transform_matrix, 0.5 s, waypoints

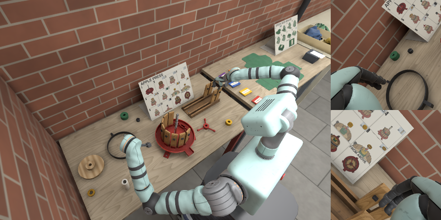R 533 -445 184, 0 0 -100, 99 -12 0, 25, tips 13 21 104, 18 58 105, 3 58 106. L 524 318 242, 0 0 -100, -96 30 0, 81, tips 13 10 103, 18 -89 104, 3 -90 105. Base. Camera 79 527 1092, 46 -46 -76, -68 -73 3
right matrix: 0.121 0.993 -0.002 0.533 0.993 -0.121 0.000 -0.445 0.000 -0.002 -1.000 0.184; gripper: 0.025; thumb: 0.013 0.021 0.104; index: 0.018 0.058 0.105; middle: 0.003 0.058 0.106
left matrix: -0.296 -0.955 -0.001 0.524 -0.955 0.296 -0.004 0.318 0.004 0.000 -1.000 0.242; gripper: 0.081; thumb: 0.013 0.010 0.103; index: 0.018 -0.089 0.104; middle: 0.003 -0.090 0.105
base: 0.000 0.000 0.000

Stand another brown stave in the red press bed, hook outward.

right matrix: 0.121 0.993 -0.002 0.533 0.993 -0.121 0.000 -0.444 0.000 -0.002 -1.000 0.143; gripper: 0.019; thumb: 0.013 0.023 0.104; index: 0.018 0.056 0.105; middle: 0.003 0.055 0.105
left matrix: -0.296 -0.955 -0.001 0.524 -0.955 0.296 -0.005 0.318 0.005 0.000 -1.000 0.243
